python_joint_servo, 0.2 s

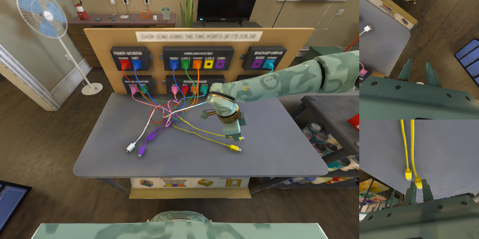R joints 109 29 -120 112 -127 113 -38, 410 -222 56, -10 -48 -87, 99 -17 -2, 16. L joints 86 116 -55 138 -114 114 -172, 268 451 233, 20 7 -98, -35 94 0, 34. Torso joints 307. Base. Head 0 51. Camera 154 0 477, 63 0 -78, 0 -100 0
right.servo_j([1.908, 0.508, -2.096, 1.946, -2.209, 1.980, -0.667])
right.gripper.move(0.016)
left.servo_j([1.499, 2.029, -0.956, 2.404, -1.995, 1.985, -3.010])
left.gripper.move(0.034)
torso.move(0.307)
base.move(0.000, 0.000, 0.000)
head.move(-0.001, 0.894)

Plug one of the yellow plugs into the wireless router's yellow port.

right.servo_j([2.024, 0.531, -2.062, 2.015, -2.146, 1.986, -0.824])
right.gripper.move(0.000)
left.servo_j([1.499, 2.029, -0.956, 2.404, -1.995, 1.985, -3.009])
head.move(0.001, 0.893)
